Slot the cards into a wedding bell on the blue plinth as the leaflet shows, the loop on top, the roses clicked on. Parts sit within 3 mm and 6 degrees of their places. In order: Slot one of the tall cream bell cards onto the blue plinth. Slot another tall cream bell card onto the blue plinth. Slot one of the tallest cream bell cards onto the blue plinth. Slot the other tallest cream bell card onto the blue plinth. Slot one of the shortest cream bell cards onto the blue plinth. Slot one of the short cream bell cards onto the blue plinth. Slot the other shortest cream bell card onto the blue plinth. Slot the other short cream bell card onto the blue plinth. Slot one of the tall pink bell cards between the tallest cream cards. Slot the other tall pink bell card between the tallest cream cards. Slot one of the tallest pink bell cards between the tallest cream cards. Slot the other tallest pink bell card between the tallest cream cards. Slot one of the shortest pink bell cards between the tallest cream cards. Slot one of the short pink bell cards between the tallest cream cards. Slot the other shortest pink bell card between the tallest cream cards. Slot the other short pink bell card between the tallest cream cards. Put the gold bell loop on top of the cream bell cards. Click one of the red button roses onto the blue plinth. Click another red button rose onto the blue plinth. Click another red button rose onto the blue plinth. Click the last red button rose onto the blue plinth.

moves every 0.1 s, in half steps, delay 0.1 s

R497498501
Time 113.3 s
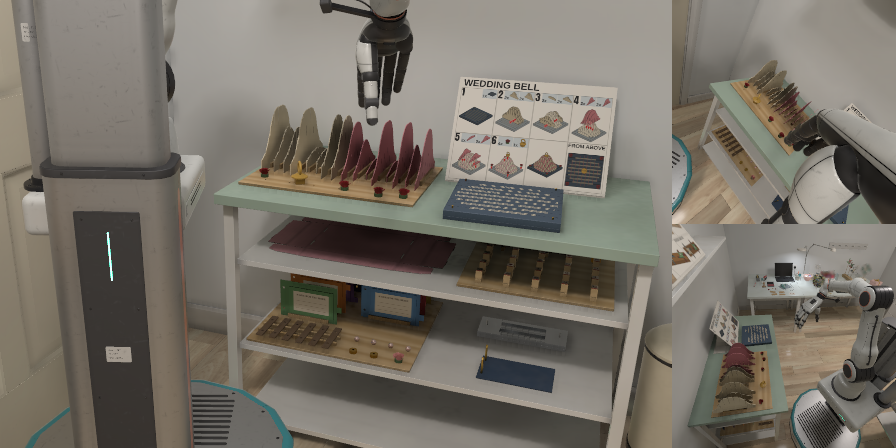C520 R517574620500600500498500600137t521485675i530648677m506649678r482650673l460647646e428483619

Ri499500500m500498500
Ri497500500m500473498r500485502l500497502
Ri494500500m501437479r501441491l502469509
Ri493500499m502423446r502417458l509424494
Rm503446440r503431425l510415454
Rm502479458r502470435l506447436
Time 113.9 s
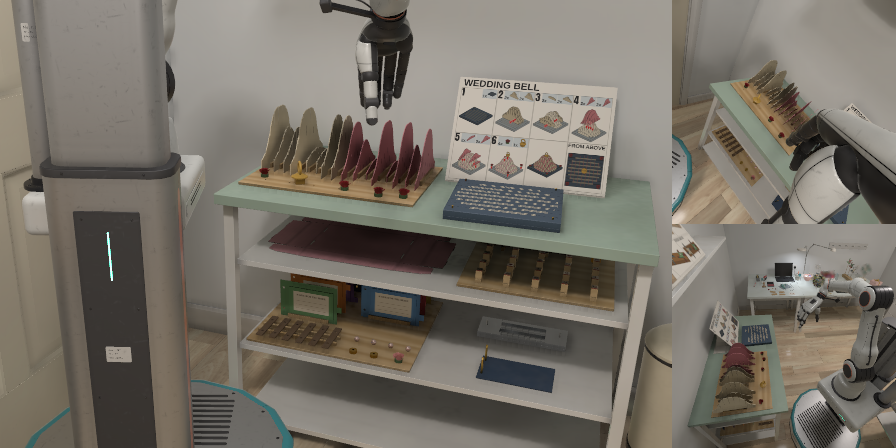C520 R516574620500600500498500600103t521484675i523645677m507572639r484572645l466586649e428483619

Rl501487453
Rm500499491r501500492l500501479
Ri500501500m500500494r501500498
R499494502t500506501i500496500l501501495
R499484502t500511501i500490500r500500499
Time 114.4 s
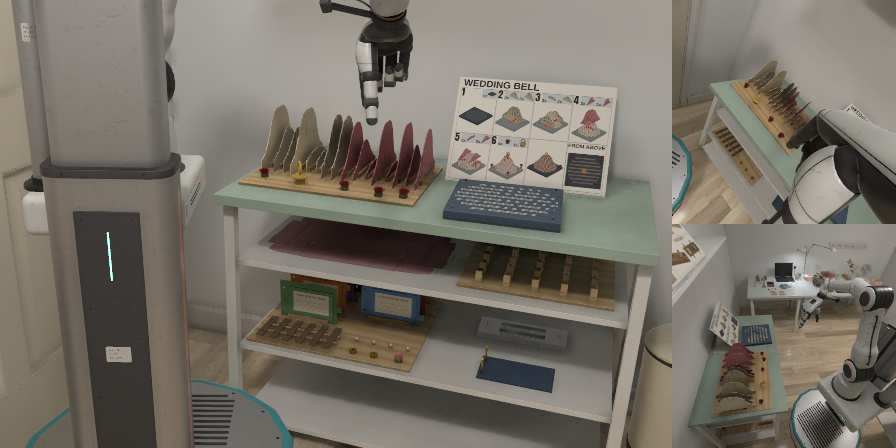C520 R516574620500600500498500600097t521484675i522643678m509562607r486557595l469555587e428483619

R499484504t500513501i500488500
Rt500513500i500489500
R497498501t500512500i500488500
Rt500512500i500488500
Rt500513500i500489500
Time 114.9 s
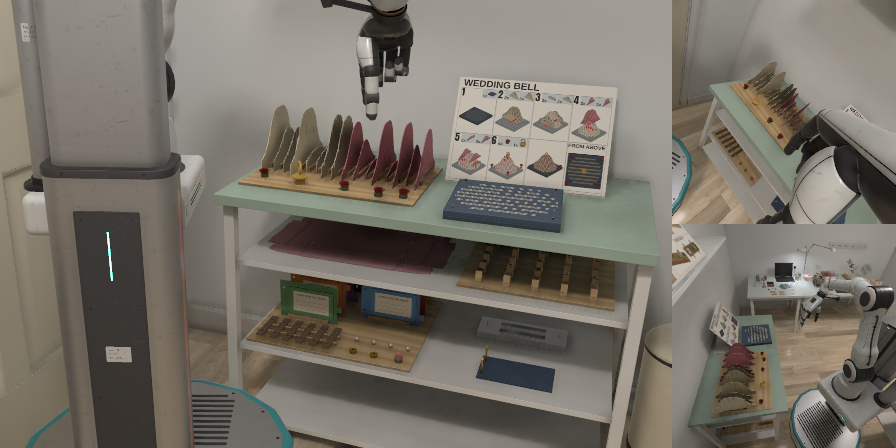C520 R517572620500600500498500600070t522503677i522626678m509562606r486557594l470556585e428483619

Rt500512500i500488500
Rt500511500i500488500
R497498503t500510500i500488500
Rt500510500i500488500
Rt499510500i499488500
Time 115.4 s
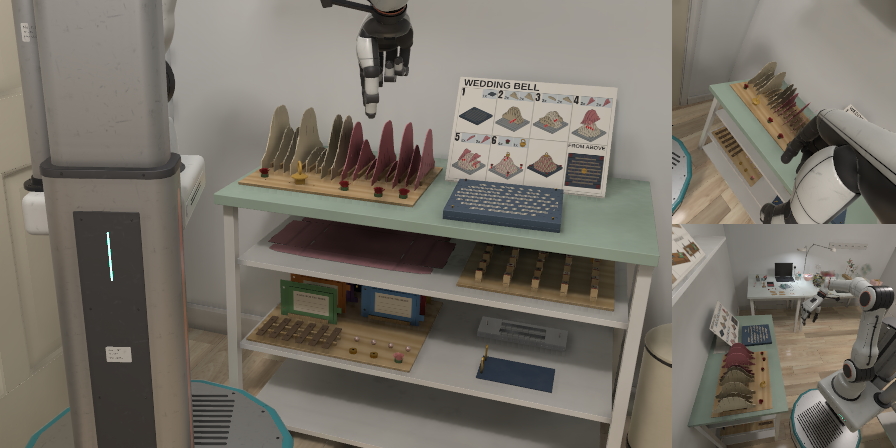C520 R516572620500600500498500600042t522521677i522607678m509562606r486557594l470556585e428483619

Rt500510500i500487500
Rt500510500i500487500
Rt500511500i500488500
Rt500511500i500493500 B500499499
Rt500511500 B500493495
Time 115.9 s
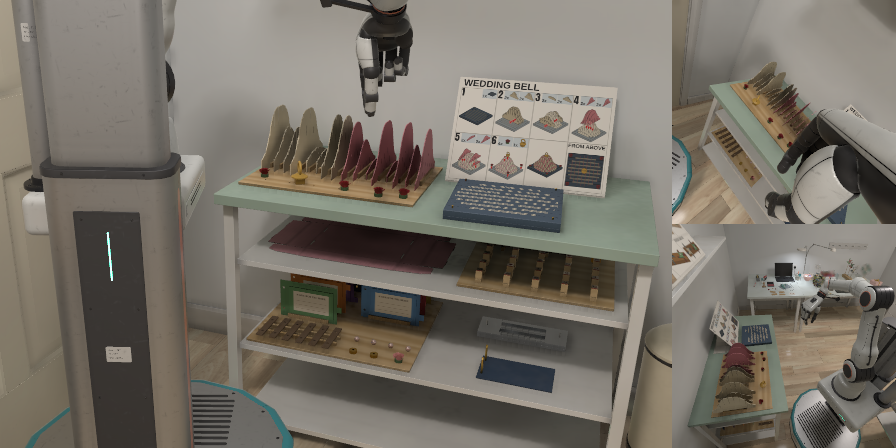C520 R516572620500600500498500600016t521537677i522587679m509562606r486557594l470556585e428483619

R499498502t500503499i501495498m500500499r500500499 B499482488
Rt501513496i503484495m500500496r500501497l501500497 B497470481
Rt500503500i500501500m500499500r499500500l501500500 B496460474
Rt501508498i501495498m500500499r500500499l500500499 B495451467
Rt501517494i502486494m500500496r500501496l500500497 B495444462
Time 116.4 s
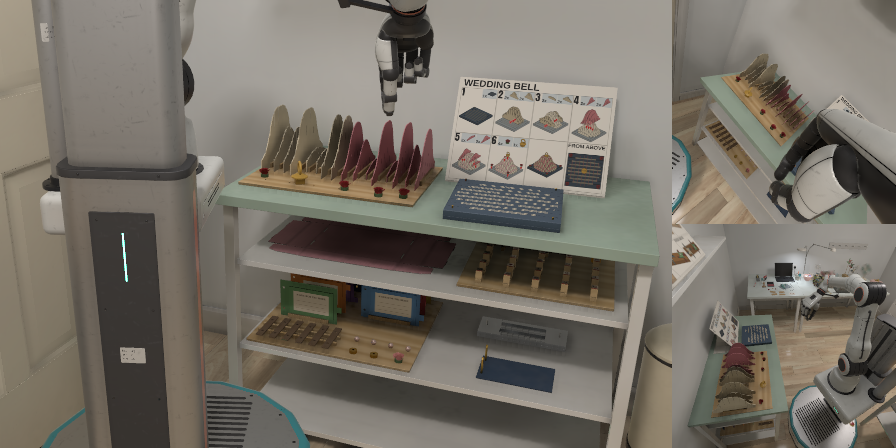C520 R528572613500600500503500600000t522552675i524574676m509562604r486557592l470556583e440483617

Rt500496501i499504501m500500501r500500501l500500501 B494438459
Rt500503500i500499500m500499500r499500500l501500500 B493436458
Rt499494503i498510503m500500504r500500503l500500503 B493435456
B493438458
B494442461
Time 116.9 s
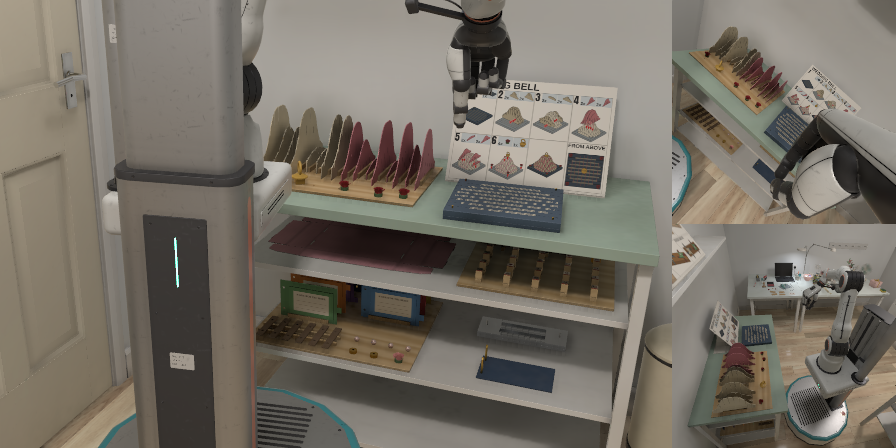C520 R563572587500600500520500598000t522553676i523579677m509562605r486557593l469556584e480483604

B495448465
Rl501500500 B496455470
B497466477
B498477484
B499489492
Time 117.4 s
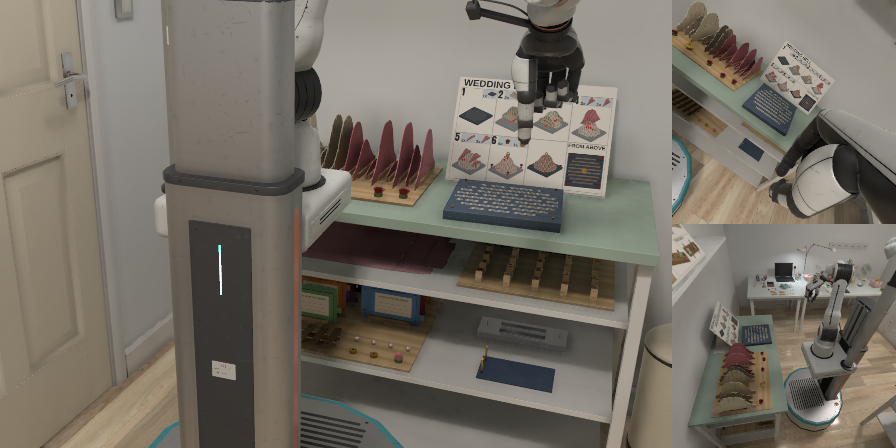C520 R583572566500600500531500595001t521550677i522582678m509562606r486558593l470556585e500483594

hold
hold
hold
hold
R489492528500492500500
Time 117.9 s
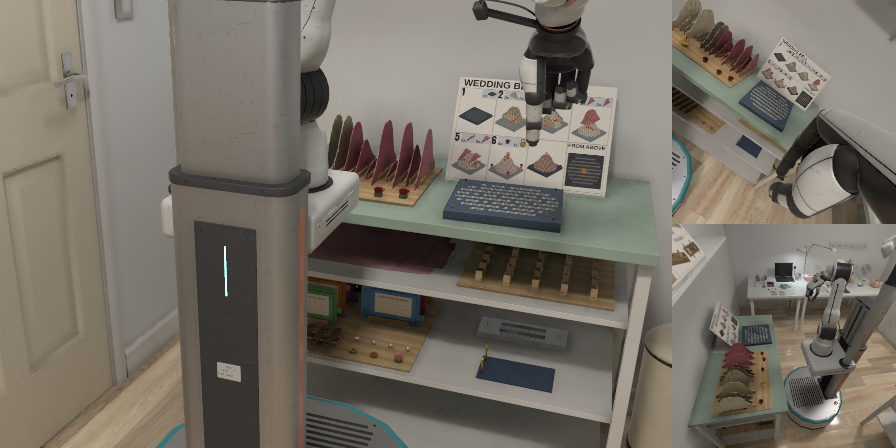C520 R584572564500600500532500595001t521550677i522582678m509562606r486558593l470556585e501483594

R475486559500484500500
R465492585500478500500
R460504596502474501500
R457510604504472501500
R455512609504470501500
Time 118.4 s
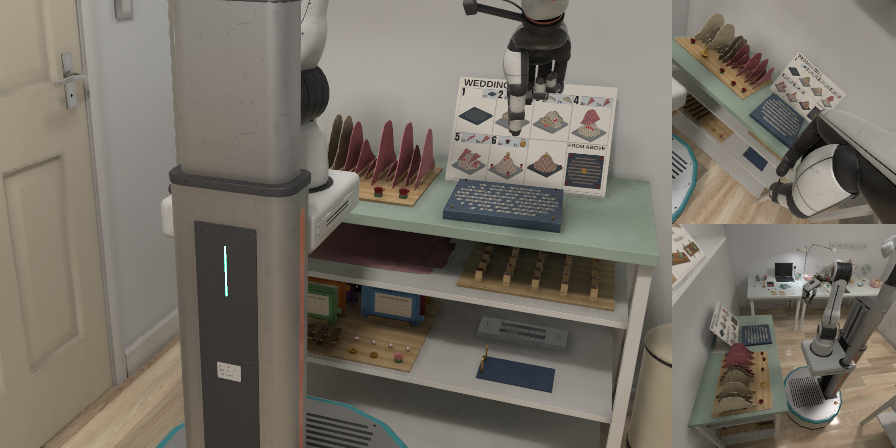C520 R578571580500600500517500599001t521550677i522582678m509562606r486558593l470556585e494480601

R455512609504470501500
R454512611504470501500
R454514613506468502500
R454514611506470502500
R455514609506470502500
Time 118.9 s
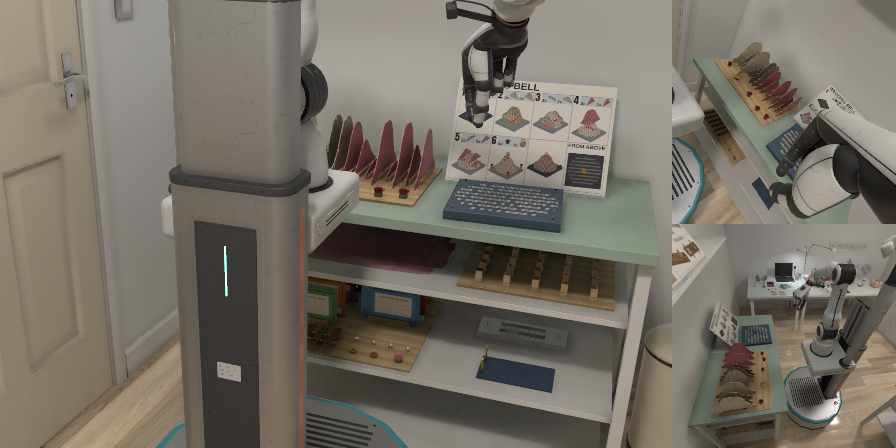C520 R566575610500600501488499599002t521550677i522583678m509562606r486558593l470556585e483478610

R454512611506470502500
R455512609506472502500
R455514609506474502500
R455514609506474502500
R454512611506476502500
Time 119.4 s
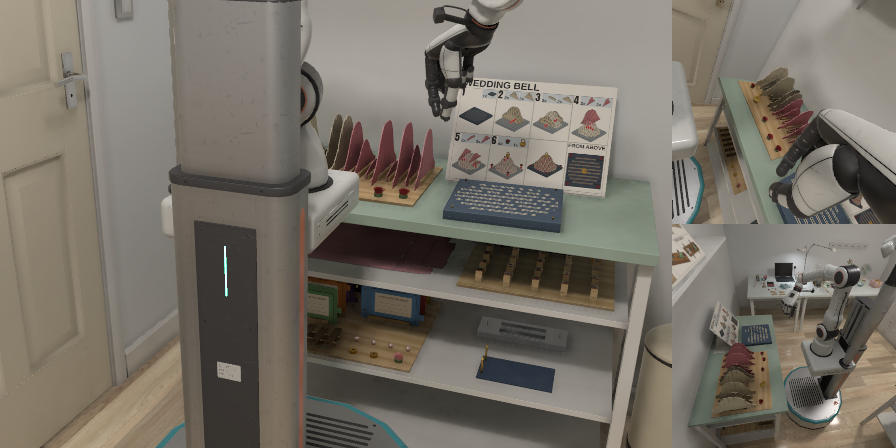C520 R552579643497600502460497591002t521550677i522583678m509562606r486558593l470556585e476478612

R454514611506476500500
R456514612506476500500
R457512610506478502500
R454512611506480502500
R455512609506480500500
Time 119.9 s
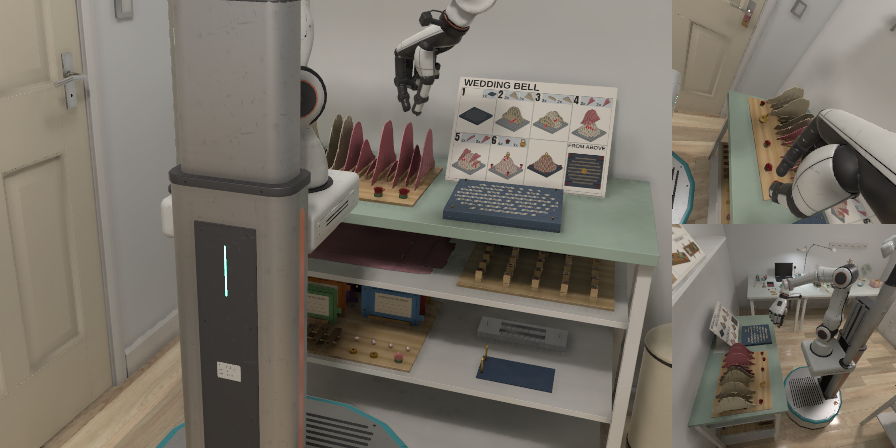C520 R540583673495600502440495580002t521550677i522583678m509562606r486558593l470556585e481478613

R455514609506480500500
R457514610506482502500
R454514611506484502500
R454512611506484500500
R456512607506486500500
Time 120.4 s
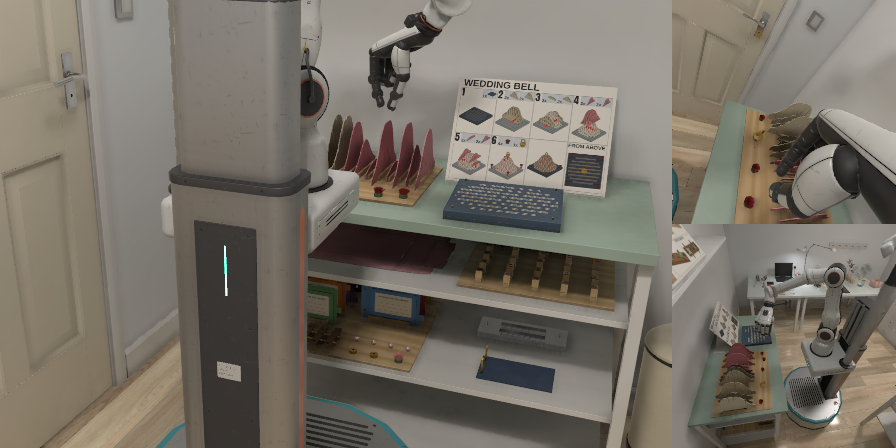C520 R527587703494600502427495568002t521550677i522583678m509562606r486558593l470556585e490480623

R456512612507486503500
R457514610506486502500
R455514609506486502500
R456514607506488500500
R458512608506488500500
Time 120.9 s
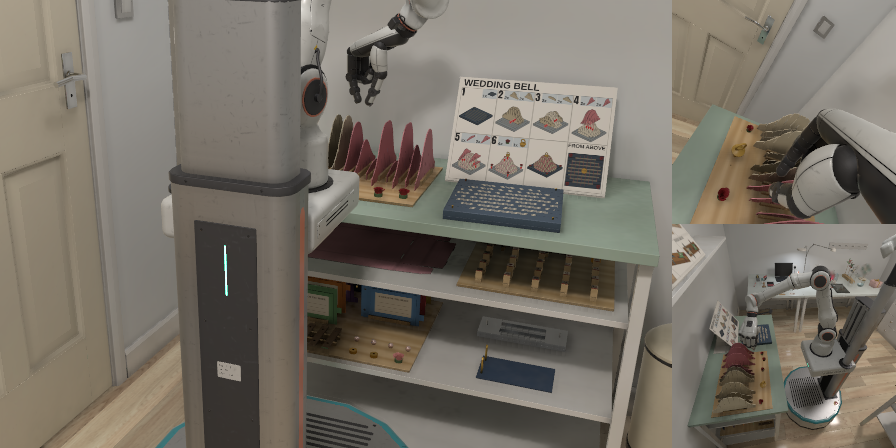C520 R515591733492600502418493557002t521550677i522583678m509562606r486558593l470556585e498486642

R458512606506488502500
R461512594506488502500
R466512581504490501500
R470512570504492501500
R477514558504494500500
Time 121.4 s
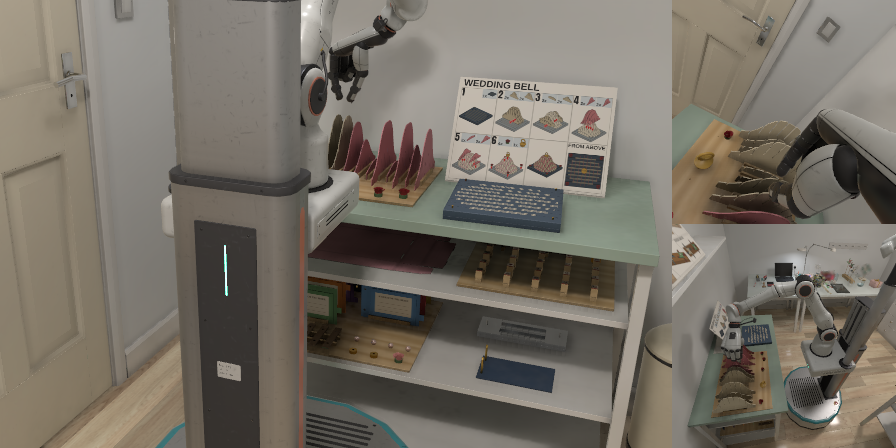C520 R504594758491600501412492547002t521550677i522583678m509562606r486558593l470556585e501497661

R482518545504494500500
R487518534504496501500
R495512519504498501500
hold
hold
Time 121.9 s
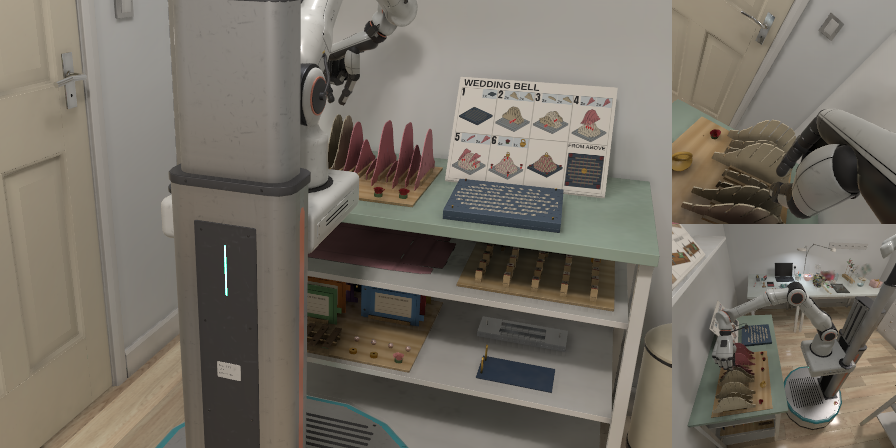C520 R501598768491600502410491543002t521550677i522583678m509562606r486558593l470556585e501502668

hold
hold
hold
R500498496
R502498494
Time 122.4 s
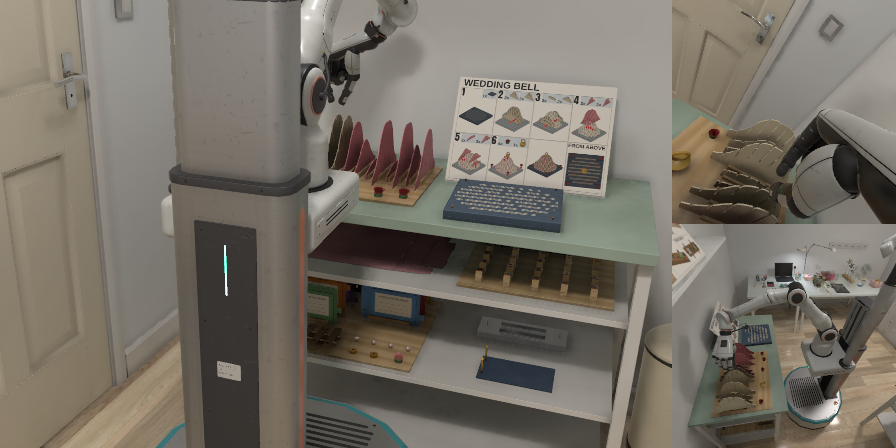C520 R501598768491600503410490543002t521550677i522583678m509562606r486558593l470556585e501502667

hold
hold
hold
R500518500
R501538503498500499500
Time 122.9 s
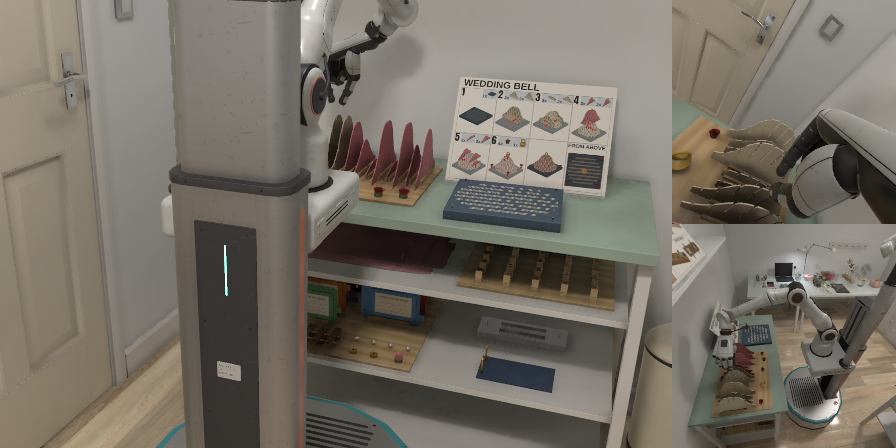C520 R501598768491600503410490543002t521550677i522583678m509562606r486558593l470556585e501502667

R499544502
R499534502
R501528498
R501524498
R501512498
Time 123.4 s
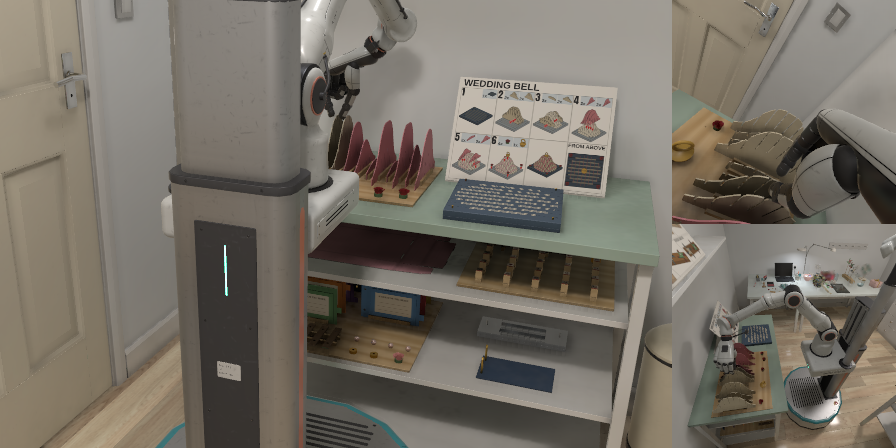C520 R501609769491600502410491543002t521550677i522583678m509562606r486558593l470556585e503505671

hold
hold
Rt500503500i500498500
Rt500506500i500496500
hold
Rt500505500i500495500
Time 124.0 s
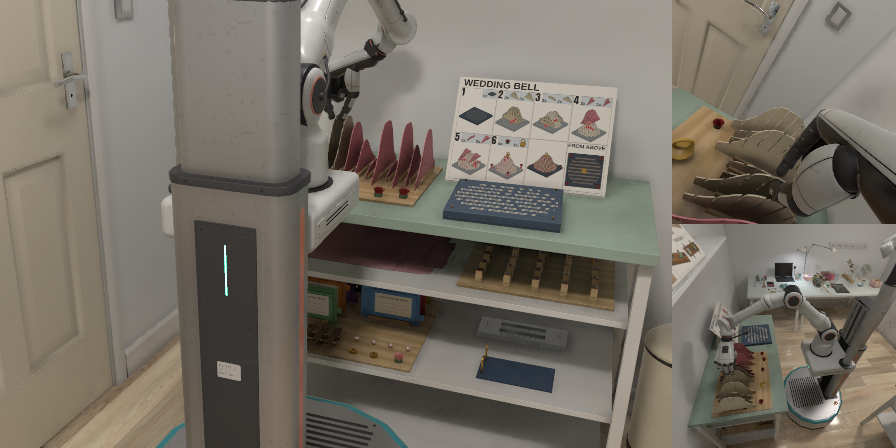C520 R501610769491600502410491543000t521552677i523581678m509562606r486558593l470556585e503506671

Rt500505500i500495500
Ri501495500
Rt500503499i500497499m500500499
Rt501507497i501493497m500500496r500500497l500500497
Rt501512495i502489495m500499495r500500496l501500496
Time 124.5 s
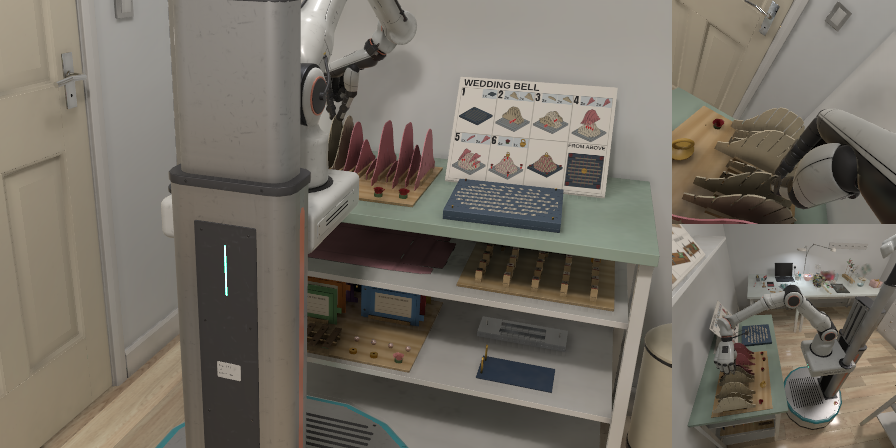C520 R501610769491600502410491543000t521557677i523577679m509562605r486558593l470556584e503506671

Rm500500495r500500496
R499494497t501512496i502488496m500500495r500500496l501501496
R499480497m500500496r500500496
R501464498m500500496r500501496l501501497
R503460499m500500496r500501496l500501497
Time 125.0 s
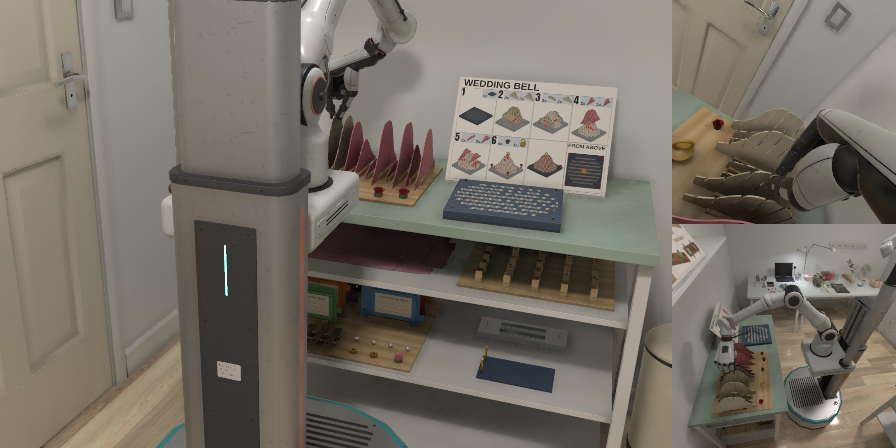C520 R501607769491600502410491543000t521558676i523576678m509562597r486557587l470557578e502505670

R501464498m500500496r499501496l500501497
R499480497m500500496r499501496l500501497
Rm500500496r499501497l500501497
hold
R501498498m500501497r500502498l500501498
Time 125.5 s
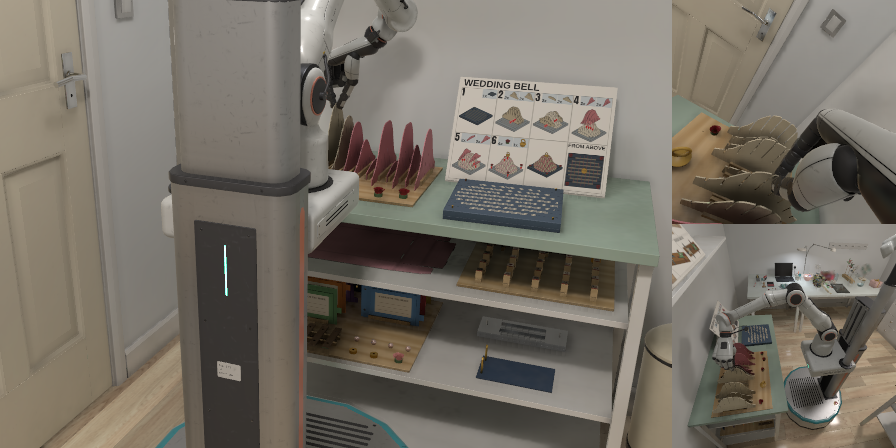C520 R501602769491600502410491543000t521558676i523576678m509562591r486559581l469559573e502503669

R501492498
R501468498
R501438498
R502410501
R503396499
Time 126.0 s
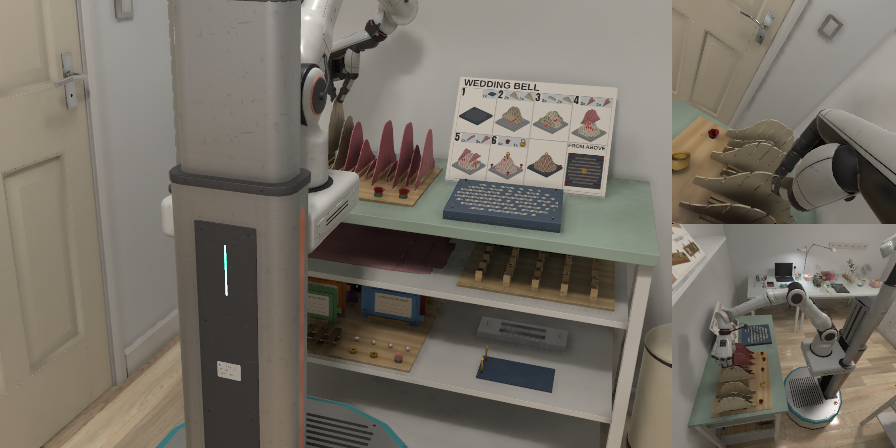C520 R501593769491600502410491543000t521558676i523576678m509563589r486560580l469559572e501501666

R505386498498502499500
R512386492498504499500
R534400473500510500500
R558424450500518500500
R578466432499522502500
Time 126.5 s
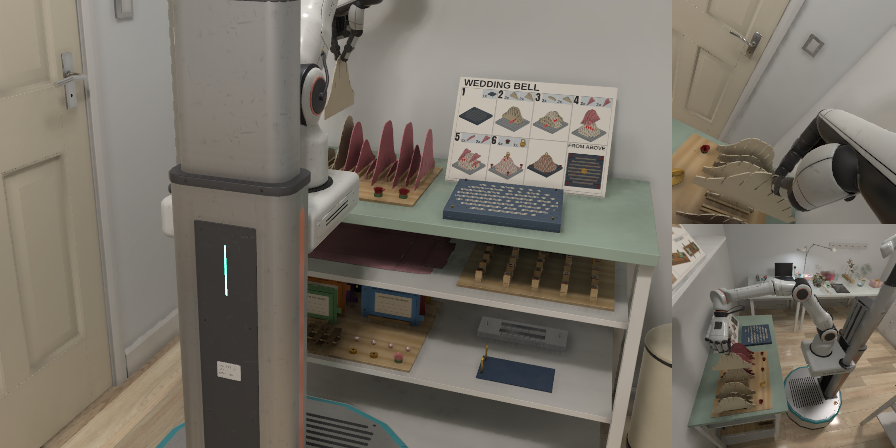C520 R507565765492600503413492548000t521558676i523576678m509563589r486560580l469560572e500494657

R587502425499526502500
R591522422498528499500
R586524422498526499500
R587526420499528497500
R588526423499530497500
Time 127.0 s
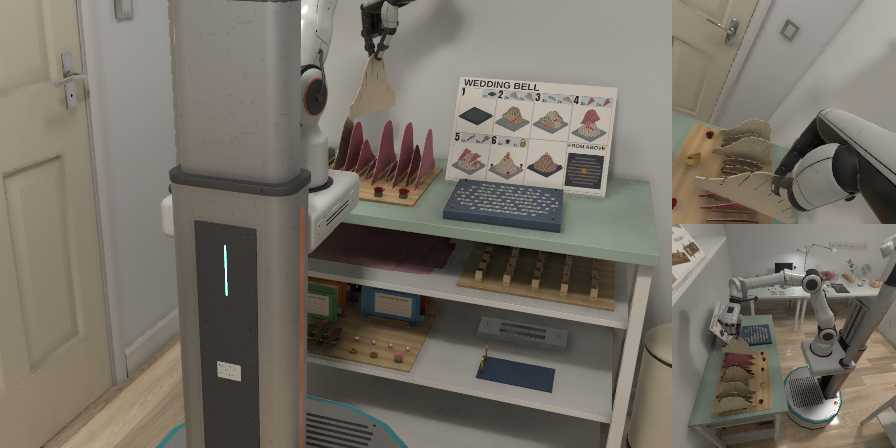C520 R530567745492600506427490568000t521558676i523576678m509563589r486560580l469560572e501486641

R586524422499532497500
R586526422499534497500
R586524422499534497500
R586524424499536497500
R582524427499538497500
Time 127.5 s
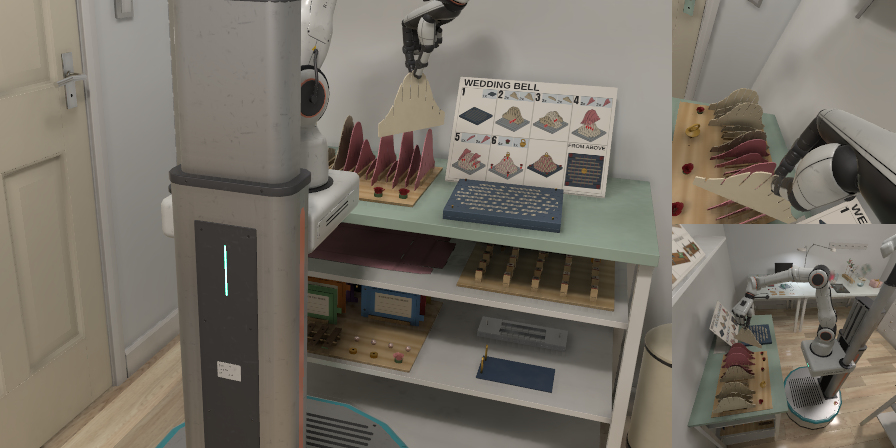C520 R552573727494600508450490586000t521558676i523576678m509563589r486560580l469560572e502484632

R577522429499540497500
R576520433498540495500
R572520436498538495500
R569520439499538497500
R569520439499540497500
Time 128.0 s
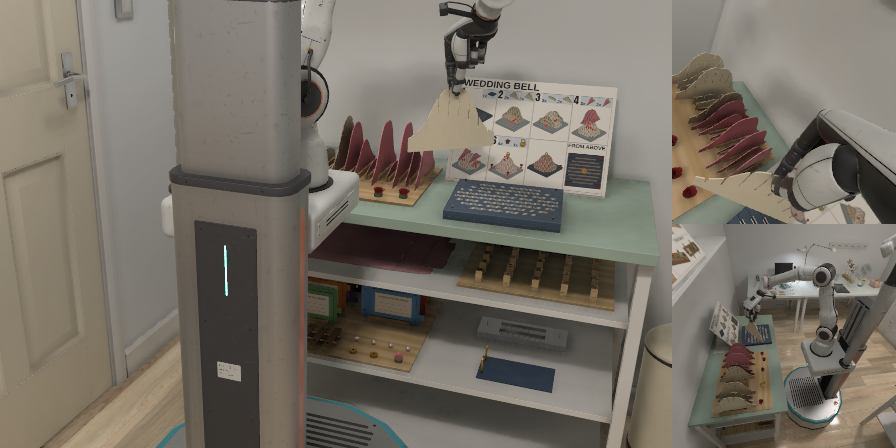C520 R576580707498600509488491599000t521558676i523576678m509563589r486560580l469560572e501482624

R568520441498540495500
R566520440498540495500
R560520446498536495500
R556524451500532496500
R548528461499528497500
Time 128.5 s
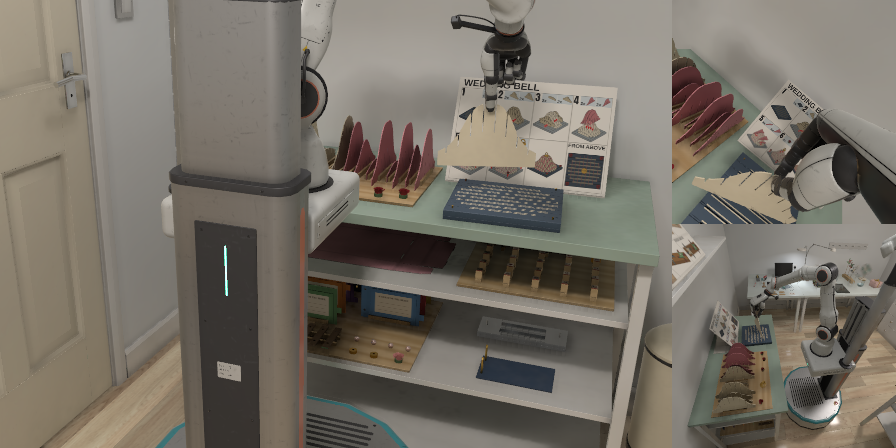C520 R595586691503600508524491597000t521558676i523576678m509563589r486560580l469560572e502482620

R536530469497522497500
R523532479497516497500
R517534485499510497500
R509530493499506497500
R503522497
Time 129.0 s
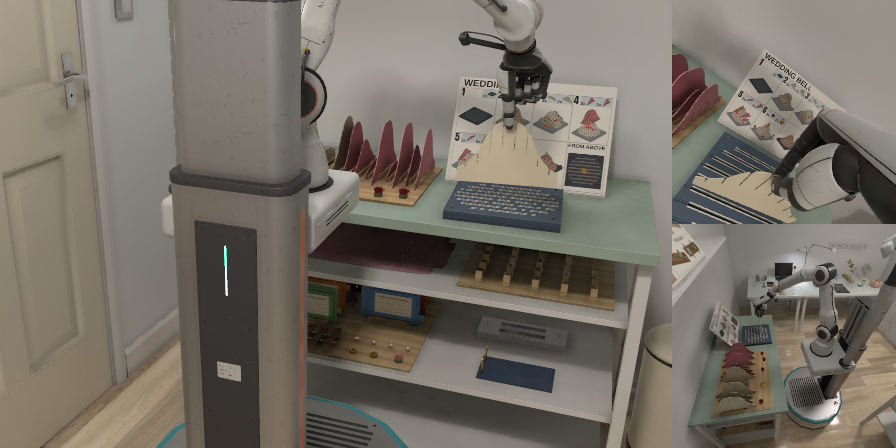C520 R603595684504600507539492592000t521558676i523576678m509563589r486560580l469560572e506483621

R498514499t502512496m500501500r500501499
R498508499
hold
hold
hold
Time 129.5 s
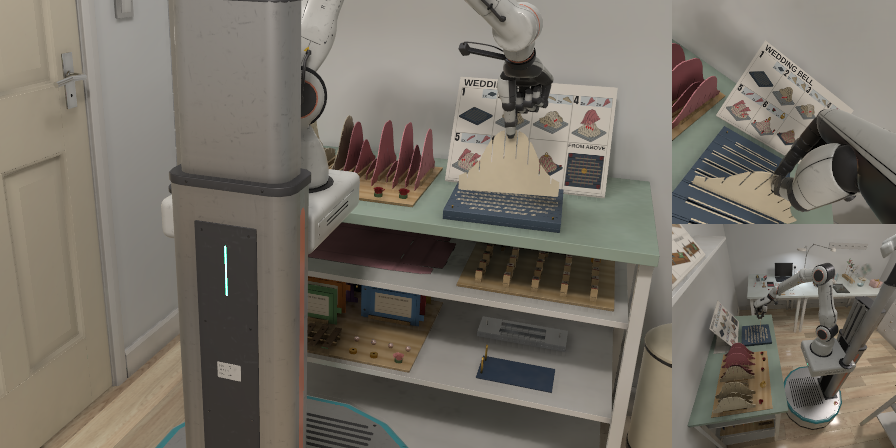C520 R603598684505600507539492592000t521558676i523576678m509564589r486561579l469560572e507484621

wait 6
R497498501
hold
hold
hold
R497508501
R499516502503500499500
R499518502
R499516502502500501500
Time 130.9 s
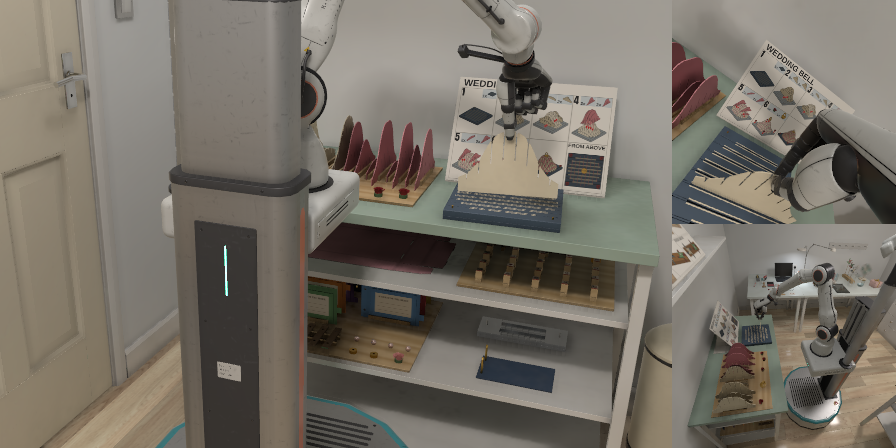C520 R603600685506600508539491591000t521558676i523576678m509564589r486561579l469560572e509484621

R497516503502500501500
R497514501
R498512499
R498512499
R498510499
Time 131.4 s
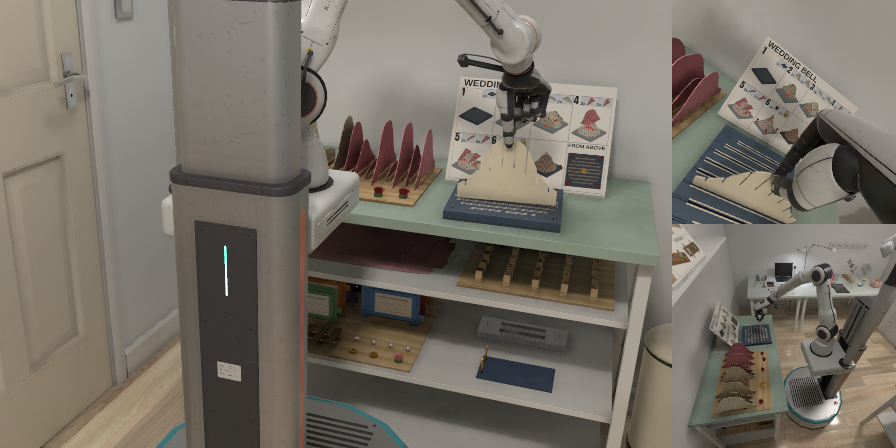C520 R603604685505600508539490591000t521558676i523576678m509564589r486561579l469560572e511485622

R498510499
R497506501
hold
R500500500501500503500
R503502497502500505500
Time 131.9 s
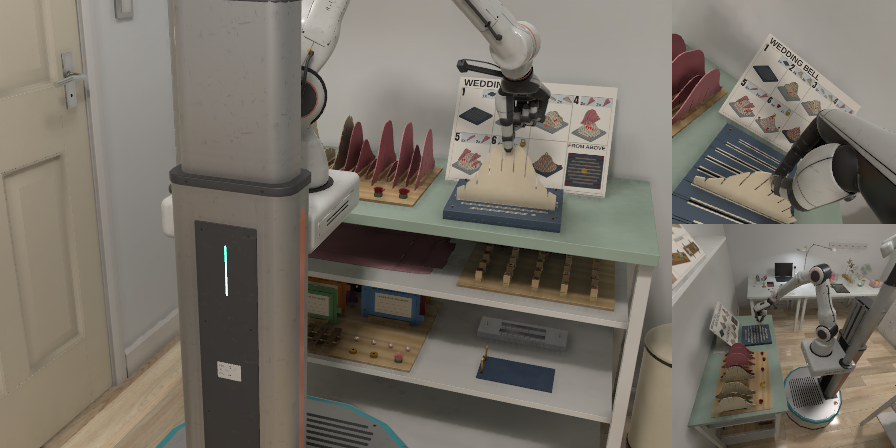C520 R603607685505600508539490591000t521558676i523576678m509564589r486561579l469560572e512486622

R504502495
hold
hold
hold
R499504502
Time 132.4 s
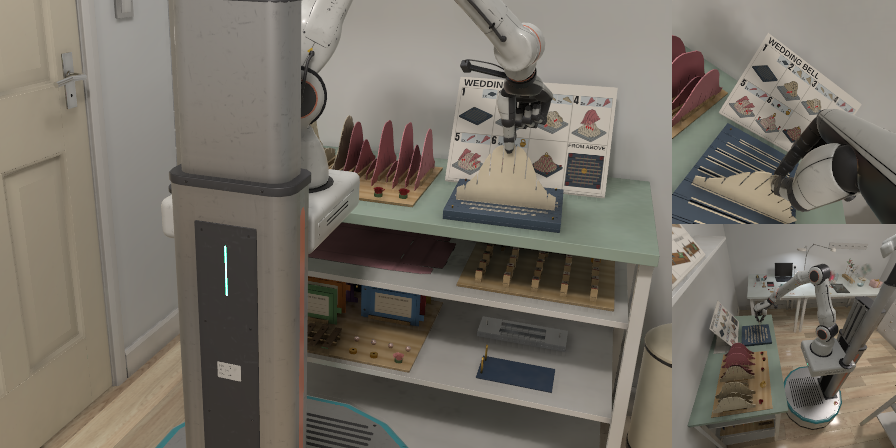C520 R604607685503600509540490591000t521558676i523576678m509564589r486561579l469560572e514486622

R499510502
R500512500
R500510500
hold
R498500499
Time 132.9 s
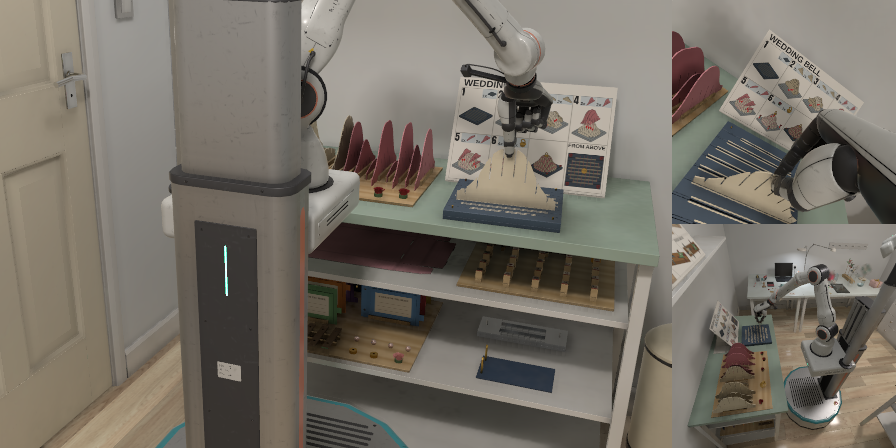C520 R604610685503600509540490591000t521558676i523576678m509564589r486561579l469560572e515487623

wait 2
R498502499499500502500t501506498i501494498
R498500499t499500500i500499500
Rt500499500i500501500
Rt500498500i500502500
Ri500502500
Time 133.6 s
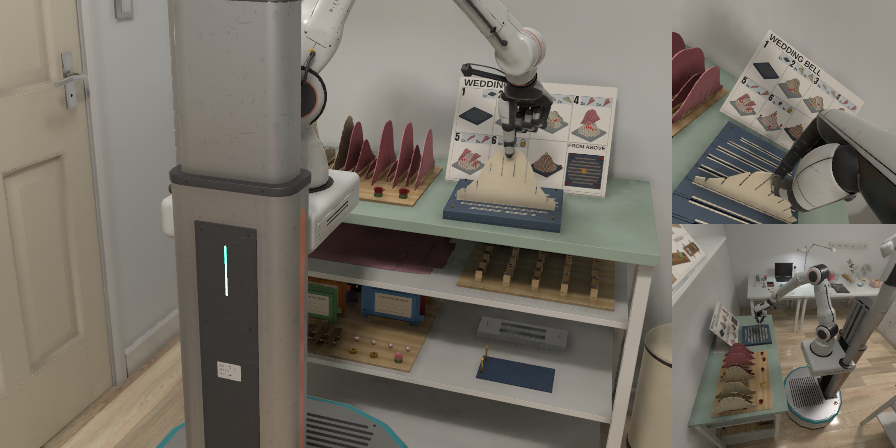C520 R604610685502600509540491591000t521556677i523577678m509564589r486561579l469560572e515487623

Rt500498500i499503500
Rt500497500i499503500
Rm500500503r500499502l500499502
Ri500502500m500498509r500495505l501497507
Rm500499506r500497509l501498505
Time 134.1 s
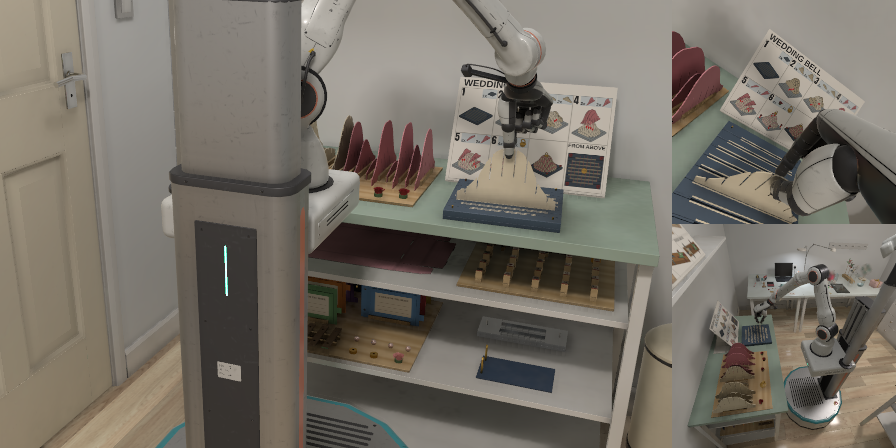C520 R604610685502600509540491591000t521553676i523580678m509564591r486560580l469559573e516487623

R498488499t501499500i500501500m500499509r500499505l501498508
R498472499m500499507r500500503
R491460507501496498500t500497500i499502500m500499507r500500503l501499506
R477460519500490500500m499500503l500500503
R456468534500480500500m499500502r500500503l501500502
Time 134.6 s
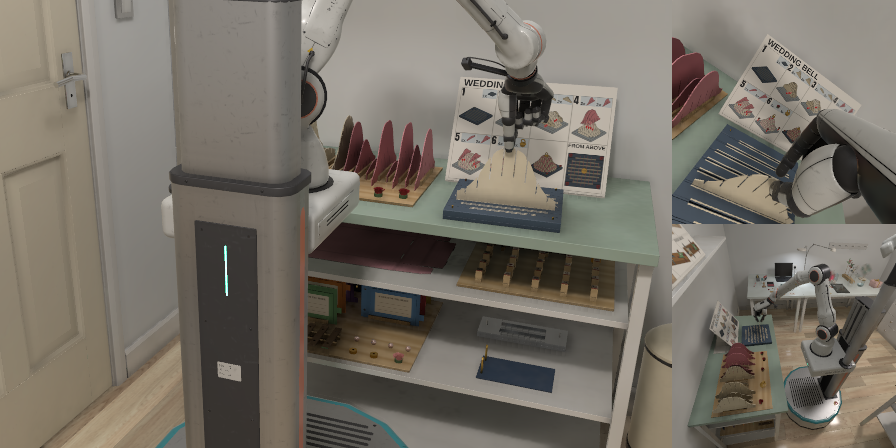C520 R604605686502600509539490592000t521551676i523582678m509562603r486557588l469556582e513486622

R439482551500470500500r500500503
R424490563500464500500m500500501r500500503
R419494569500460500500r500500503
R416496572501458503500
R416498572501458503500
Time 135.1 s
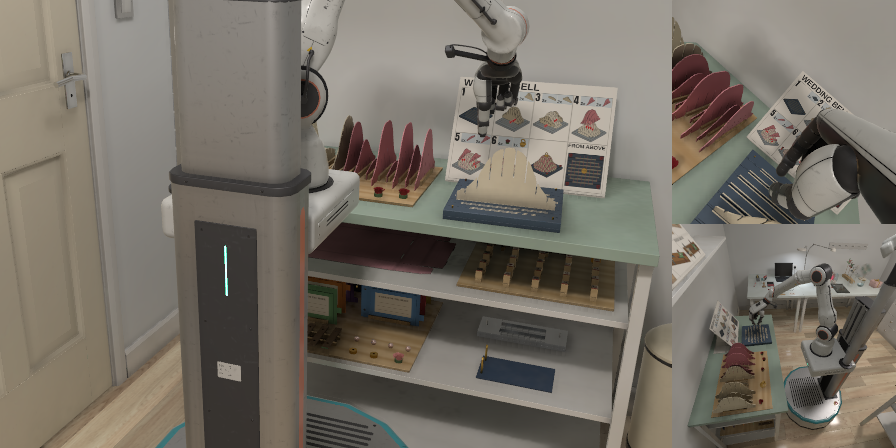C520 R584600702501600509508491599002t521550676i522583678m509562605r486557594l470556585e508485626

R414498572501458503500
R414496572501460503500
R413496573501460503500
R413496575501458503500
R413496573503460503500
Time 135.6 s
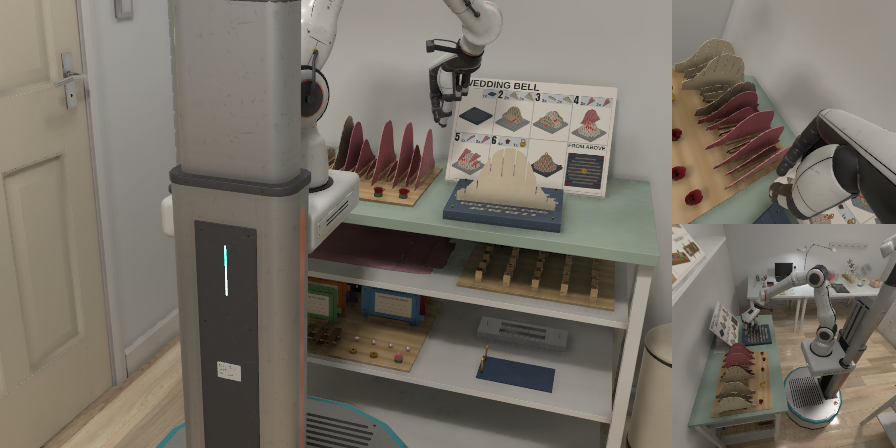C520 R561599721497600508469492595002t521549676i522583678m509562605r486557594l470556585e507486635

R411496575503460503500
R410496576502460501500
R410496576502460501500
R411496575503460503500
R411496575503462503500
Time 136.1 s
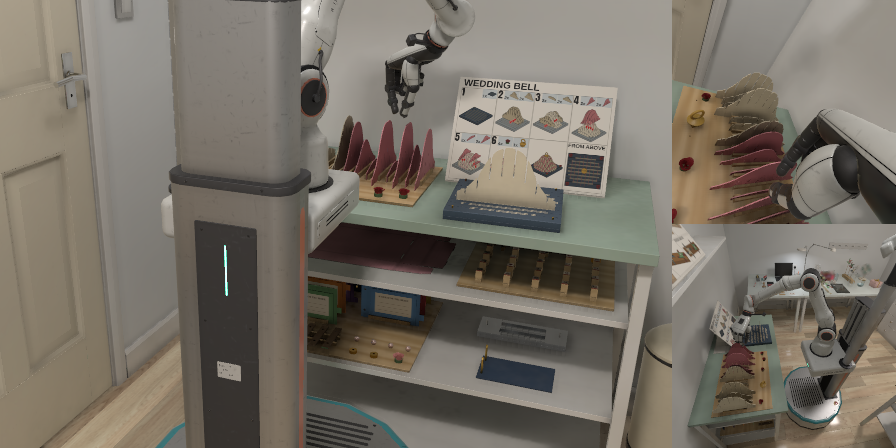C520 R537598742494600506436492577002t521549676i522583678m509562605r486557594l470556585e507491647

R414496572501464503500
R421498566501466503500
R432500559501470503500
R442500550504476501500
R452506539504480501500
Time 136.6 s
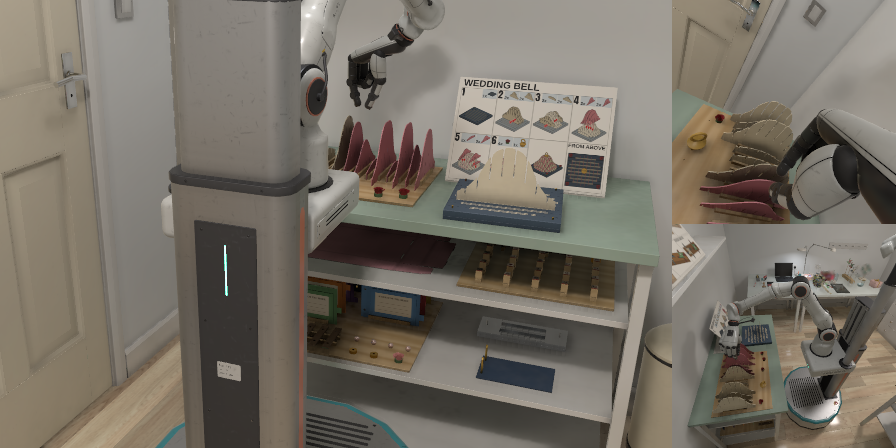C520 R515598760492600504415491552002t521549676i522583678m509562605r486557594l470556585e505499662

R462514530501484503500
R475514520501490503500
hold
R498498499
hold
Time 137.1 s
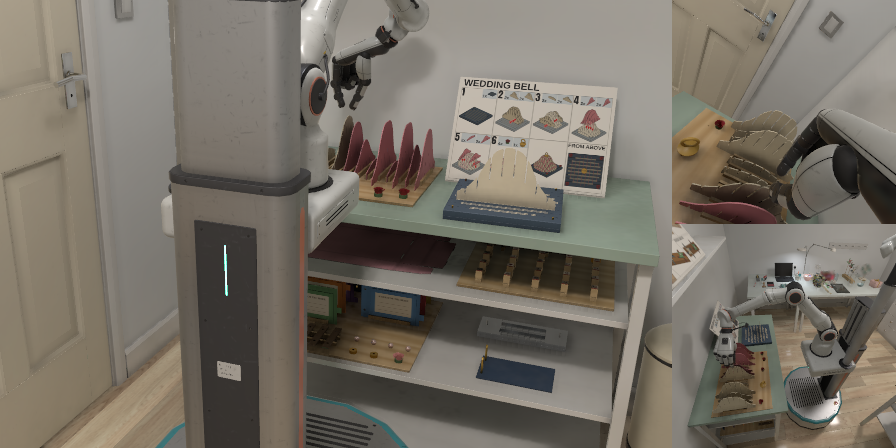C520 R508601766491600503410490543002t521549676i522583678m509562605r486557594l470556585e505503667

hold
hold
hold
R501498496
hold
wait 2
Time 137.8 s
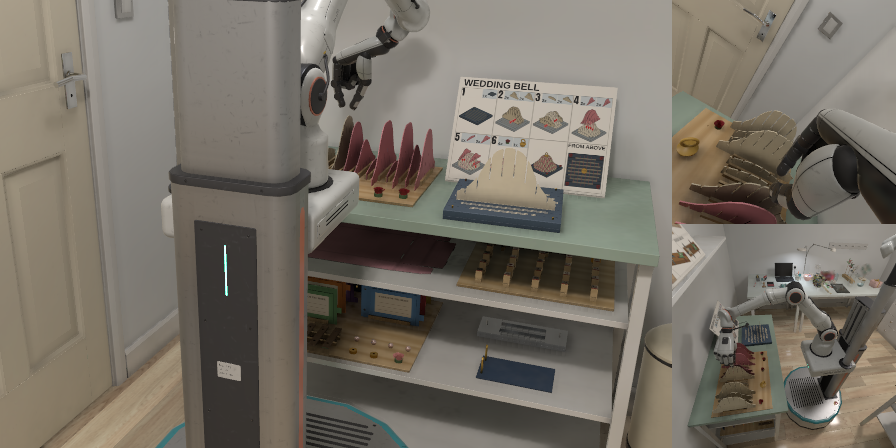C520 R508601766490599504411490543002t521549676i522583678m509562605r486557594l470556585e505503667

R498514499498500499500
R497530501
R497534501498500499500
R500524500
R501520498
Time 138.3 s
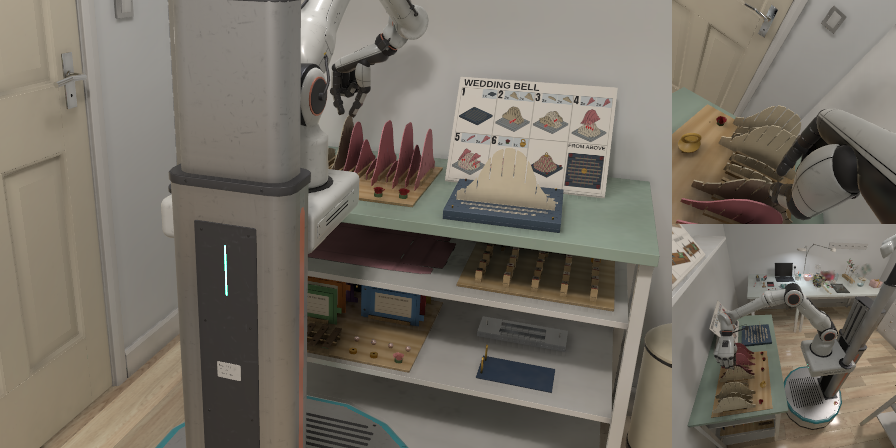C520 R508607766491600502410491544002t521549676i522583678m509562605r486557594l470556585e505505669

R501518496
R501510498
hold
R499498497
Rt500502500i500497500
